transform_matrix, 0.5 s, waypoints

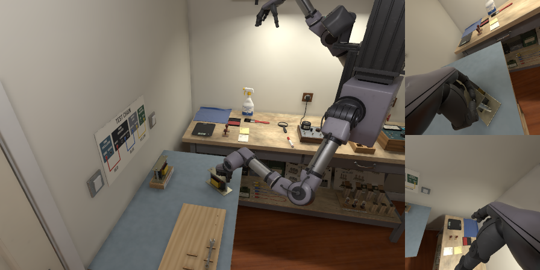R 555 -37 1726, 0 0 -100, 100 0 0, 96, tips 15 -12 123, 26 105 124, 5 106 125, -16 106 122, -40 102 103. L 464 399 989, -1 1 -100, -86 50 1, 0, tips 14 -35 109, 21 -54 110, 5 -44 65, -12 -42 58, -27 -39 53. Base. Camera -133 1225 1857, 59 -63 -50, -74 -67 -2
right matrix: 0.000 1.000 0.000 0.555 1.000 0.000 0.000 -0.037 0.000 0.000 -1.000 1.726; gripper: 0.096; thumb: 0.015 -0.012 0.123; index: 0.026 0.105 0.124; middle: 0.005 0.106 0.125; ring: -0.016 0.106 0.122; little: -0.040 0.102 0.103
left matrix: -0.502 -0.865 -0.007 0.464 -0.865 0.502 0.012 0.399 -0.007 0.012 -1.000 0.989; gripper: 0.000; thumb: 0.014 -0.035 0.109; index: 0.021 -0.054 0.110; middle: 0.005 -0.044 0.065; ring: -0.012 -0.042 0.058; little: -0.027 -0.039 0.053
base: 0.000 0.000 0.000

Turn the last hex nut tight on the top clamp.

right matrix: 0.000 1.000 0.000 0.554 1.000 0.000 0.000 -0.037 0.000 0.000 -1.000 1.727
left matrix: -1.000 -0.026 0.000 0.464 -0.026 1.000 0.001 0.396 0.000 0.001 -1.000 0.989; thumb: 0.017 -0.046 0.103; index: 0.020 -0.044 0.104; middle: 0.005 -0.045 0.063; ring: -0.012 -0.043 0.056; little: -0.027 -0.040 0.051
base: -0.001 0.000 0.000
